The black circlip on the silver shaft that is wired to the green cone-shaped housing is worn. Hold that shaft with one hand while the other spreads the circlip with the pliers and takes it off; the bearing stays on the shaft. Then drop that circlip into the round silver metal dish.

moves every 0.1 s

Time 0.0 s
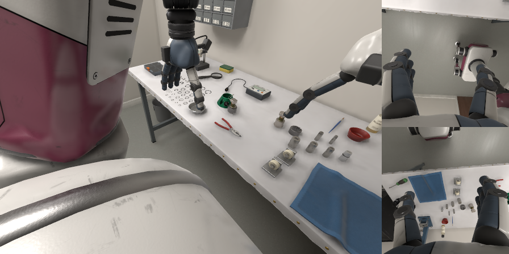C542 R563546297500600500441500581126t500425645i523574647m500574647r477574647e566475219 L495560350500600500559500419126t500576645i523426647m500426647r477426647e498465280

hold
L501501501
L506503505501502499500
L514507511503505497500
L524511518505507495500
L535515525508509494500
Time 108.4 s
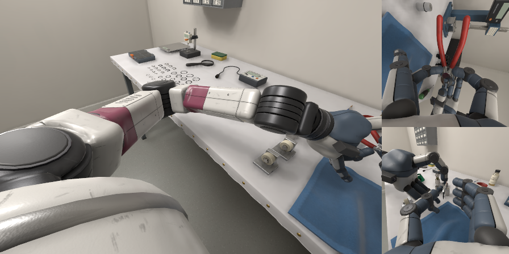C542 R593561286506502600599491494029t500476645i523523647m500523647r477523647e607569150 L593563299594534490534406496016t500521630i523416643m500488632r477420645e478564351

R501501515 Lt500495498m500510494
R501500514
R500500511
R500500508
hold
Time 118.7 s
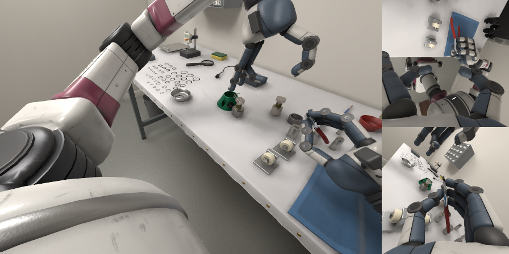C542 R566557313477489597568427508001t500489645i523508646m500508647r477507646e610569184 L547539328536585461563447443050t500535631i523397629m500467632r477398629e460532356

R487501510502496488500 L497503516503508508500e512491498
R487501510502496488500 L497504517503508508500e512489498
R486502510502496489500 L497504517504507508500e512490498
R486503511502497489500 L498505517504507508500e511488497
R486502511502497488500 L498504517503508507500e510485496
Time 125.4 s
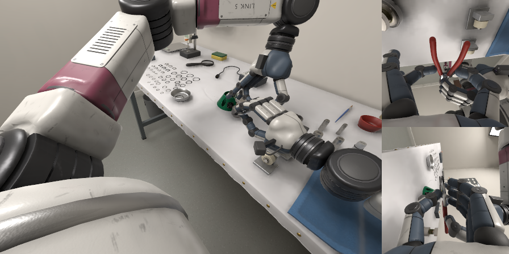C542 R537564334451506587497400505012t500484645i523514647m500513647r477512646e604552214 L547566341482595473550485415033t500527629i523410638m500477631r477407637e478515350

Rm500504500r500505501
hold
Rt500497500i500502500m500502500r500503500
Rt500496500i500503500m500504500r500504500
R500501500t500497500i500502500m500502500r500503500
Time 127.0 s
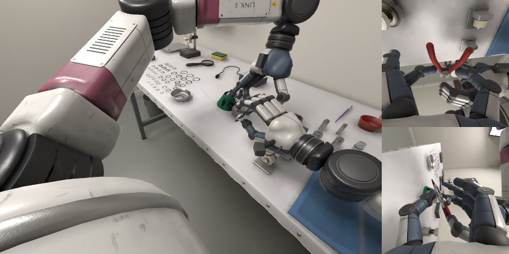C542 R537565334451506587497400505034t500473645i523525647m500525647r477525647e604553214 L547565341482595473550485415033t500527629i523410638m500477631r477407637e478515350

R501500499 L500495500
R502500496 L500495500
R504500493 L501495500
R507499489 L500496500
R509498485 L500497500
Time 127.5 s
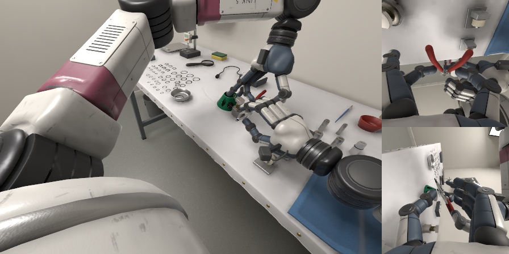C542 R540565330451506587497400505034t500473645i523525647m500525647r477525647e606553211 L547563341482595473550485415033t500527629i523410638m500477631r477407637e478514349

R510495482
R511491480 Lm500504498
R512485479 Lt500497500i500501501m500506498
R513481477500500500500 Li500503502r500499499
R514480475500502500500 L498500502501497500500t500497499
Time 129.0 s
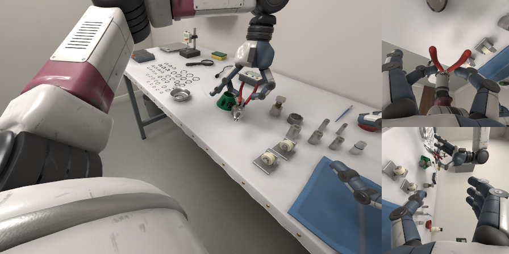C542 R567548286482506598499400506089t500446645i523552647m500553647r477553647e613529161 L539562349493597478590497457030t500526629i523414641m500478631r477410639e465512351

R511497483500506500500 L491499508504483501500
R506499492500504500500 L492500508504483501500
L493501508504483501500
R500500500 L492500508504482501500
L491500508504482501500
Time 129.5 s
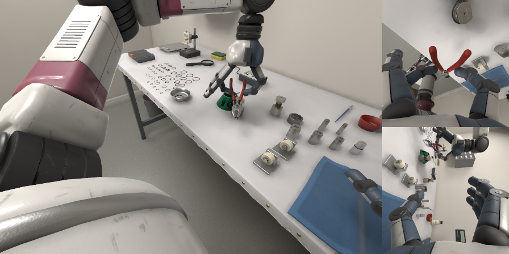C542 R569548283487506599499400506090t500446645i523553646m500553647r477553647e612527156 L534563353498599484599500488030t500526629i523414641m500478631r477410639e458511351

L491502508503483502500
L492503509503483502500
L491504509504483501500
L490504509504483501500
L490506509504482501500
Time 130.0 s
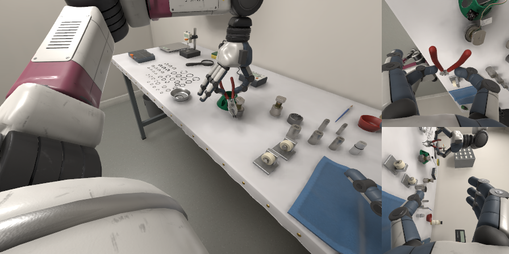C542 R569548283487506599499400506090t500446645i523553646m500553647r477553647e612527156 L530565358500600490598502521030t500526629i523414641m500478631r477410639e452512351

L491508509504482502500
L490511511504483502500
L489514511504484501500
L489515511503485501500
L489515511503486501500
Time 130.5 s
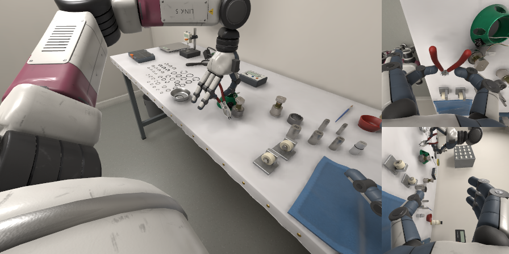C542 R569548283487506599499400506090t500446645i523553646m500553647r477553647e612527156 L524572364499600497587502550030t500526629i523414641m500478631r477410639e447514351

L491512508503488501500
L494509506502491501500
L497504503
hold
L500500500500500500500
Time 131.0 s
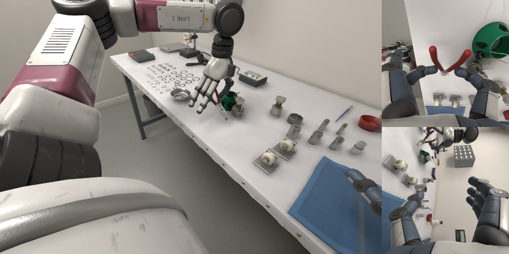C542 R569548283487506599499400506090t500446645i523553646m500553647r477553647e612527156 L522575366499600499581502559030t500526629i523414641m500478631r477410639e445515352

hold
hold
L500503500
L500508499
L500513499
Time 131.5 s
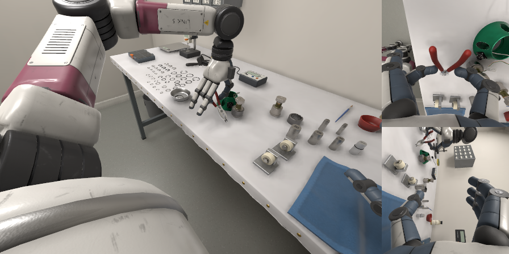C542 R569548283487506599499400506090t500446645i523553646m500553647r477553647e612527156 L522578366498600499581502559030t500526629i523414641m500478631r477410639e445516352

L501517499
L500518500
L499517501
L498516503
L497515505
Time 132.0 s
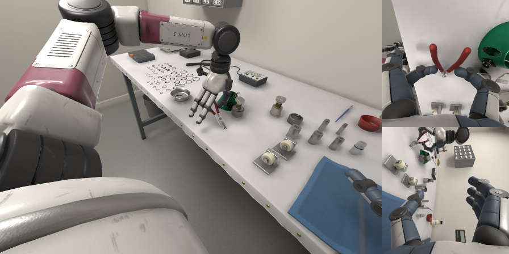C542 R569548283487506599499400506090t500446645i523553646m500553647r477553647e612527156 L522586366498600499581502559030t500526629i523414641m500478631r477410639e445519353

L496514505
L496513505
L497512503
L498512502
L499511502
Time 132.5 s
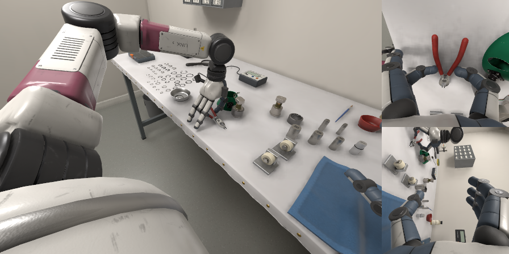C542 R569548283487506599499400506090t500446645i523553646m500553647r477553647e612527156 L520594369498600499581502559030t500526629i523414641m500478631r477410639e444521353

L499511502
L499509501
L499506501
hold
hold
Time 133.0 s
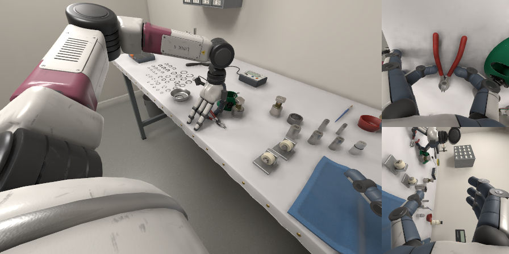C542 R569548283487506599499400506090t500446645i523553646m500553647r477553647e611527156 L520596369497600498581503559030t500526629i523412640m500478631r477409639e445522354

L499504500
L499504500501500498500
hold
Lm500503499r500496497
Lt500499500i500501500m500501500r500499500
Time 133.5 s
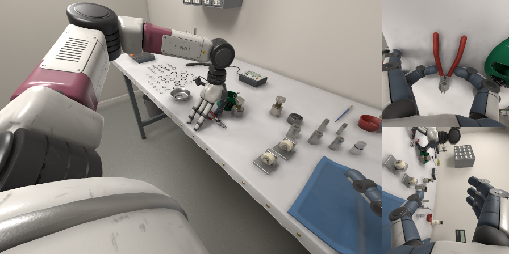C542 R569548283487506599499400506090t500446645i523553646m500553647r477553647e611527156 L520597369497600498581504559030t500526630i523411640m500478631r477409638e446522354

Lt500501500i500501500m500499500
L498503500t500502500i500501500m500498500r500501501
Lt500504500i500501501m500497500r500503502
Lt500505500i500499500m500496500
Lt500507501i500495497m500492500r500495496
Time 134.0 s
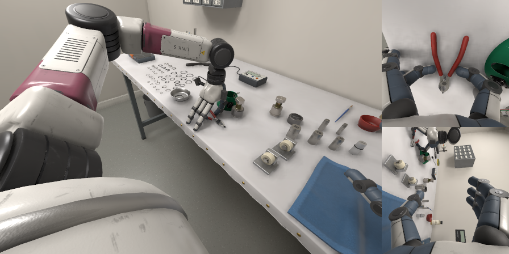C542 R569548283487506599499400506090t500446645i523553646m500553647r477553647e612527156 L520597369497600498581503559039t500530630i523410638m500474631r477408638e445522354

Lt500504499i500491494r500491493
Li500490493r500491492
Li500492494r500491492
Lt500501500i500495496r500496497
Li500498498r500496496
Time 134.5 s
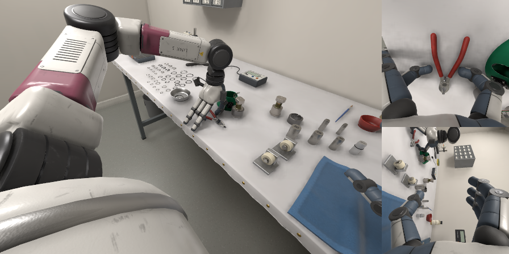C542 R569548283487506599499400506090t500446645i523553646m500553647r477553647e612527156 L520597369499600499581502559047t500533629i523398630m500468631r477398630e444523354

Lr500498498
Li500499499
hold
L500499500i500497497
L500498500
L500497500
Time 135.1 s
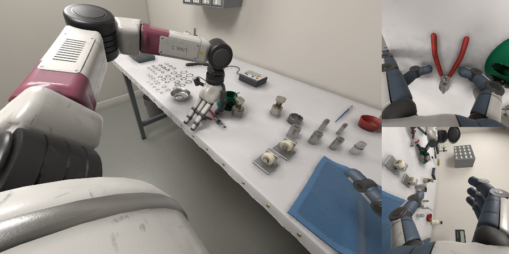C542 R569548283487506599499400506090t500446645i523553646m500553647r477553647e611527156 L520597369499600499581501559048t500534629i523399631m500468631r477397629e444523354

L500495500
L500492500
L500488500
L500484500
L500482500
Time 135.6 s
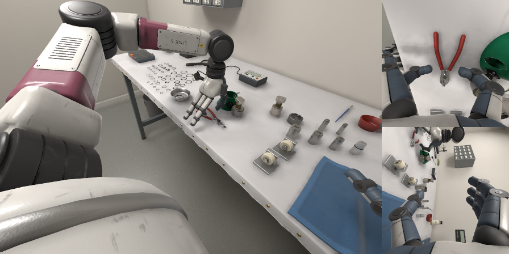C542 R569548283487506599499400506090t500446645i523553646m500553647r477553647e612527156 L520590369499600499581501559048t500534629i523399631m500468631r477397629e443521353

L500482500
L500483500
L500490500
hold
hold
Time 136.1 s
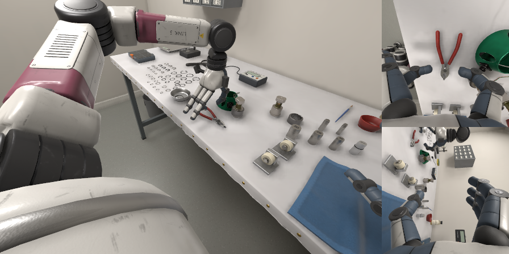C542 R569548283487506599499400506090t500446645i523553646m500553647r477553647e612527156 L520585369499600499581501559048t500534629i523399631m500468631r477397629e443519352

L501492498500502500500t500497500i500498498m500504499
L503483496500505499500t500489500m500512499
L504473494499509497500m500512500
L506468493499512496500t500493500m500504500
L508471492499515496500t500493497i500499499m500509496r500503503
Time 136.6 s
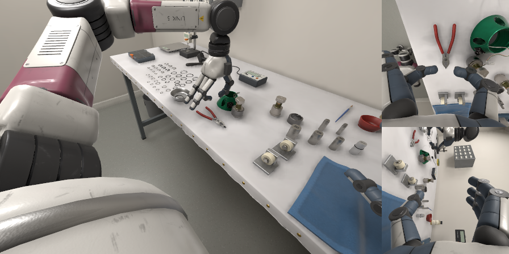C542 R569548283487506599499400506090t500446645i523553646m500553647r477553647e612527156 L522573366503600498589498546028t500524629i523400632m500478630r477397629e442517351

L511478490498517496500t500501500i500497497m500503500r500501500
L512485490498518496500t500499500i500497497m500503501
L512490491498518495500t500498501
L512493491498518495500t500499499m500503499
L512495491499518495500t500489494i500499499m500518490r500498499
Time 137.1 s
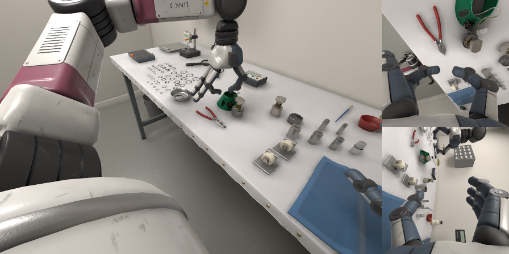C542 R569548283487506599499400506090t500446645i523553646m500553647r477553647e612527156 L528566361510599492599491514020t500522628i523401632m500484630r477402633e444514351

L513496490499518495500t500498500i500496497m500499500r500496496
L513497490498518495500i500497498
L513498491498518495500i500496496r500497497
L513498491498517495500t500501501i500498498m500496502
L513498491498517494500i500497497
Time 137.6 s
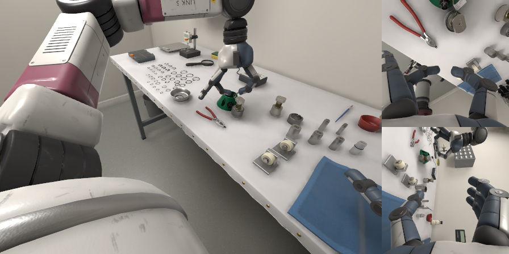C542 R569548283487506599499400506090t500446645i523553646m500553647r477553647e611527156 L535564356515598485597482482020t500520629i523400632m500482630r477398629e448514352

L513499491498518494500
L513499492499518495500
L514499491499518495500
L514499491498518495500
L513499491498518495500
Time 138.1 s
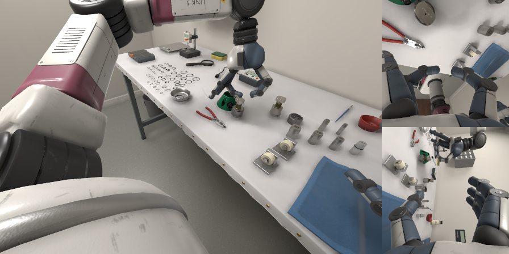C542 R569548283487506599499400506090t500446645i523553646m500553647r477553647e612527156 L543564351518596476583472451020t500520629i523399631m500482631r477398629e453515352

L513499491499517495500
L513499491499517495500
L514499491498518495500
L513499491498518495500
L513499491498518495500
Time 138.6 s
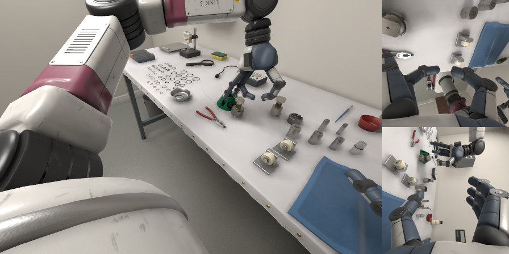C542 R569548283487506599499400506090t500446645i523553646m500553647r477553647e611527156 L550563346517593468560464428020t500520629i523399631m500482631r477398629e460516353

L513499491498518495500
L514499491499518495500
L513500491499517495500
L511499493499514496500
L508499495499510497500
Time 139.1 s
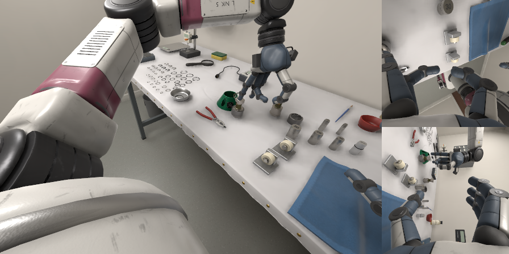C542 R569548283487506599499400506090t500446645i523553646m500553647r477553647e612527156 L556563341514591461534459416020t500520629i523399631m500482631r477398629e469517352

L504500497499505498500
hold
hold
hold
L500507501
L499516502
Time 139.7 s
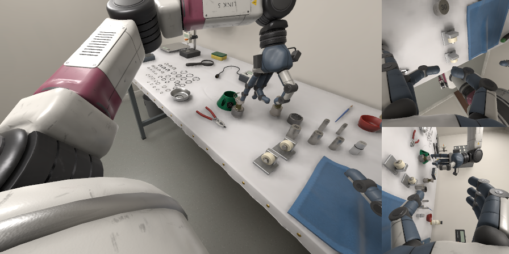C542 R569548283487506599499400506090t500446645i523553646m500553647r477553647e612527156 L557564341514591460530458415020t500520629i523399631m500482631r477398629e470518352

L498526503
L498531503
L498531502
L499526502
L500521502
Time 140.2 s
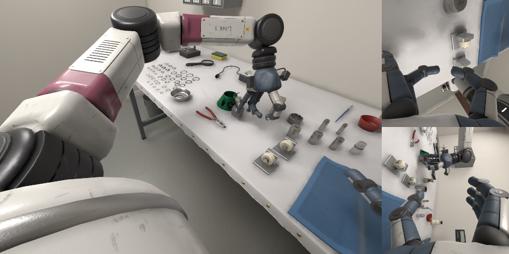C542 R569548283487506599499400506090t500446645i523553646m500553647r477553647e612527156 L556578342514590460530457415020t500520629i523399631m500482631r477398629e469524354

L499517502
L498512505
L497506508
L497502508
L498500507
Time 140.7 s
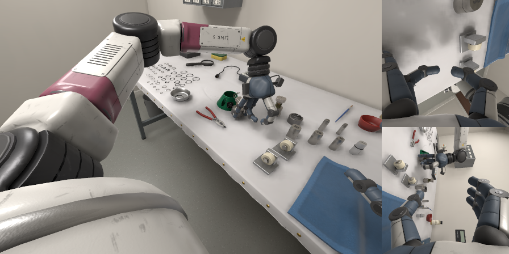C542 R569548283487506599499400506090t500446645i523553646m500553647r477553647e612527156 L555584345514590460530457415020t500520629i523400631m500482631r477398629e469526355

L500500505i500498498r500500501
L502501505
L505501507r500499499
L506500510r500501500
L504500512i500496496r500498498
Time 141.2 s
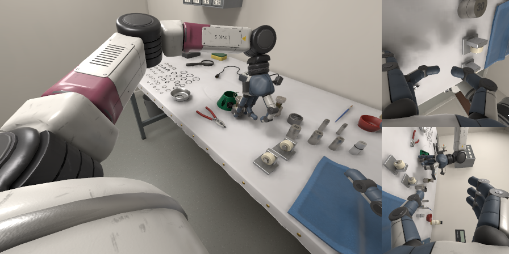C542 R569548283487506599499400506090t500446645i523553646m500553647r477553647e612527156 L556584348514590460531457415020t500520629i523401632m500482631r477404635e471527354

L501500513r500494495
L499500515i500497497
L497500516i500499499r500489491
L495500517i500497497
L494500517i500496496r500491492
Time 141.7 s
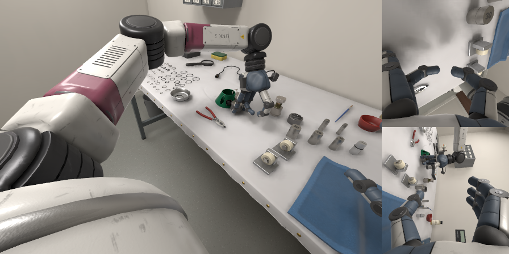C542 R569548283487506599499400506090t500446645i523553646m500553647r477553647e611527156 L556584355514590459530457415020t500520629i523404635m500482631r477402633e472527354

L494500517r500492492
L494500516i500492493
L495500514i500491492
L496500510i500490491
L498500506i500489490
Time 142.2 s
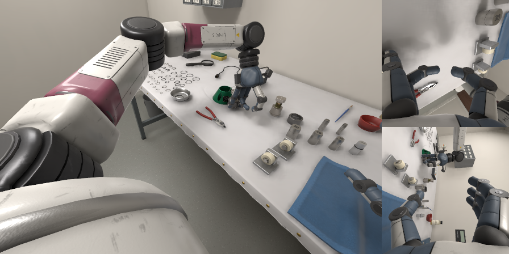C542 R569548283487506599499400506090t500446645i523553646m500553647r477553647e611527156 L553584362514590459530457415020t500520629i523406636m500482631r477400631e472528355

Li500489489
L499499502i500488488r500494493
Li500489488r500494493
Li500489488r500494492
Li500489488r500494492
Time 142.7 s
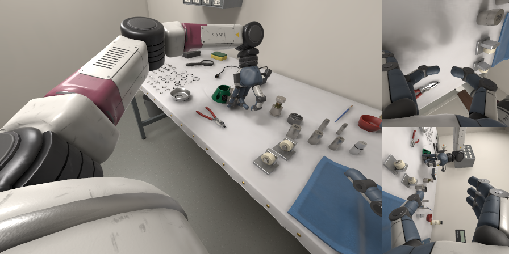C542 R569548283487506599499400506090t500446645i523553646m500553647r477553647e611527156 L553584363514590459530457415020t500520629i523400632m500482631r477398630e472528354

Li500490488r500494492
Li500490488r500494491
Li500490488r500493491
Li500490487r500493490
Li500490487r500492489
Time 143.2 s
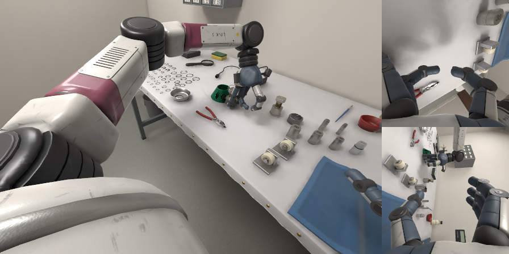C542 R569548283487506599499400506090t500446645i523553646m500553647r477553647e611527156 L553584363514590459530457415020t500520629i523394625m500482631r477396628e472528354

Li500491487r500492489
Li500492489r500492488
Li500494491r500492488
Li500495492r500493489
Li500496493r500494490
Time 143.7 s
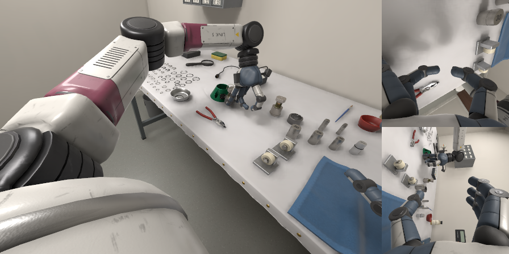C542 R569548283487506599499400506090t500446645i523553646m500553647r477553647e611527156 L553584363514590459530457415020t500520629i523389621m500482631r477392623e472528354

Li500496494r500494490
Li500497494r500494491
L499500503i500497495r500495491
L498500506i500497495r500495491
L497500510i500498496r500495491
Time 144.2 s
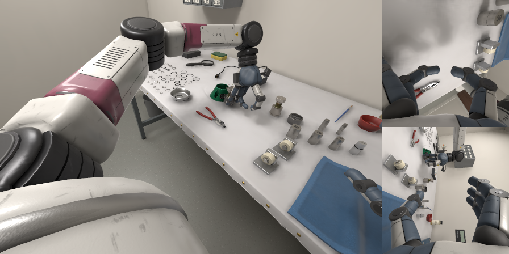C542 R569548283487506599499400506090t500446645i523553646m500553647r477553647e612527156 L553584364514590459530457415020t500520629i523390622m500482631r477392623e472528355

L496500513i500498496r500495491
L495500514i500497495r500495491
L495500513i500497495r500495491
L495501514i500496494r500495491
L495501514i500495493r500495491
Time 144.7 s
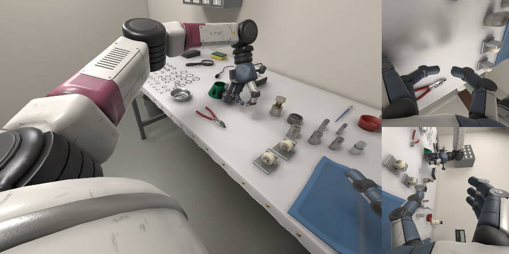C542 R569548283487506599499400506090t500446645i523553646m500553647r477553647e612527156 L550584370514590459530457415020t500520629i523393625m500482631r477392624e473529354

L496501511r500495491
L497501508i500494492r500495491
L500500501i500494491r500495491
L502498494t500504500i500493491m500496500r500495491
L505491488t500512501m500487500r500496492
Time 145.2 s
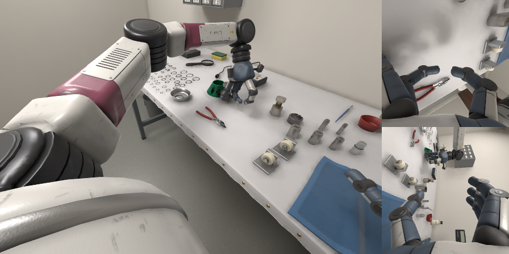C542 R569548283487506599499400506090t500446645i523553646m500553647r477553647e611527156 L550583372514590460530457415021t500520629i523392623m500481631r477390622e473529354

L505483486t500513501i500501501r500504503
L504473490i500504504r500506507
L501466497i500504504r500506506
L498465507503499502500i500502502r500502502
L495470516506497503500t500501500r500501501
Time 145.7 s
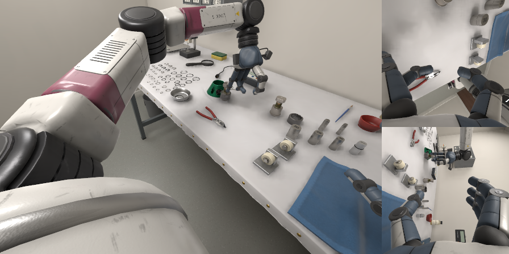C542 R569548283487506599499400506090t500446645i523553646m500553647r477553647e612527156 L551569369514591462531459414045t500533629i523398630m500469631r477397629e474523353

L492480525509495504500
L489490532511494506500
L488497535512494506500
L488500536513494506500
L488502536513494506500
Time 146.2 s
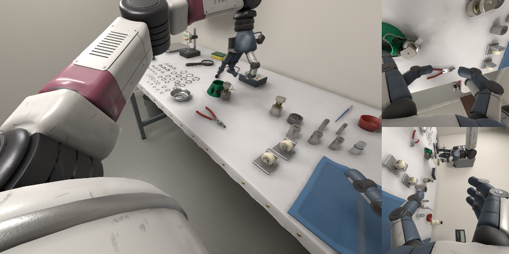C542 R569548283487506599499400506090t500446645i523553646m500553647r477553647e612527156 L545564386508598481543480412046t500533629i523398630m500469631r477397629e477518351

L489503535513494506500
L490505534512495506500
L491506531511495506500
L494509519507497504500
L498510507503499501500
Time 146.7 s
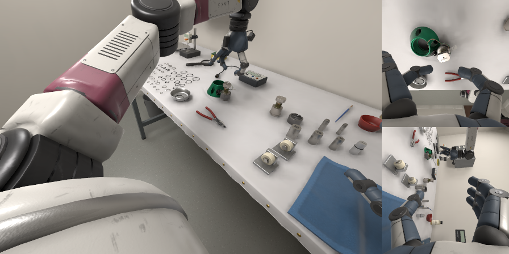C542 R569548283487506599499400506090t500446645i523553646m500553647r477553647e611527156 L540566403499600500552501414046t500533629i523398630m500469631r477397629e482518350

L499507501
L500503500
hold
hold
L500501500500504500500t500501501i500499499m500501500
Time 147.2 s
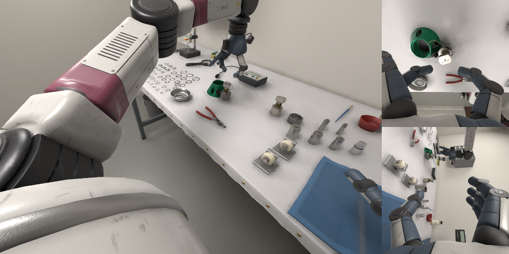C542 R569548283487506599499400506090t500446645i523553646m500553647r477553647e612527156 L540568403499600501551501414046t500533629i523398630m500469631r477397629e481519350

L500502500500508500500t500495499i500501501m500510497r500502501
L500503500500513500500t500498500i500499499m500503500r500501500
L500503500500517500500t500495497i500500499m500509497r500501501
L499503500500519500500t500499500i500498498m500497501r500498499
L499503500500519500500i500497497
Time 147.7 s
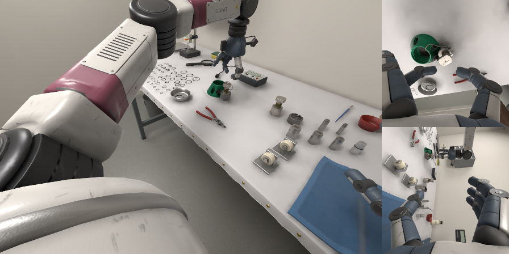C542 R569548283487506599499400506090t500446645i523553646m500553647r477553647e612527156 L540570403499600501525501403037t500530628i523400632m500475629r477397629e480519350

L499504500499518500500i500497498
L500504500499518500500i500496496m500498501
L500504500500519500500i500498498
L499504500500519500500
L499504499500518500500
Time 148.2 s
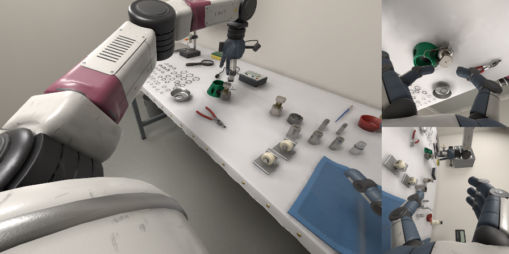C542 R569548283487506599499400506090t500446645i523553646m500553647r477553647e612527156 L539572403500600501490501400040t500530629i523397629m500472631r477398630e479521351

L500504499500518500500
L500504500499519500500
L500505501499519500500
L500506500500518500500
L500507500500518500500
